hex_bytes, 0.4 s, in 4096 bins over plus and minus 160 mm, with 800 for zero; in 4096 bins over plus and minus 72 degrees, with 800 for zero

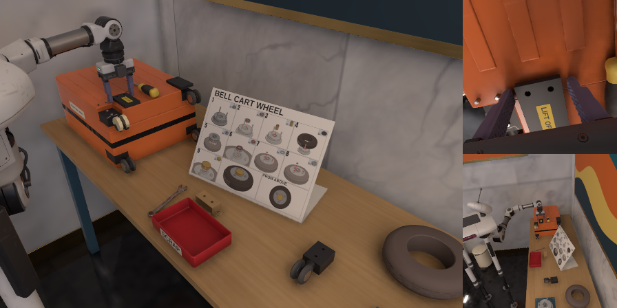R -380 521 1168, 1 100 0, 74 0 67, 68. Base. Camera 745, 0 55 84, 100 0 0

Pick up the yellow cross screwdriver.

7E18676247FB8B3801613800800800
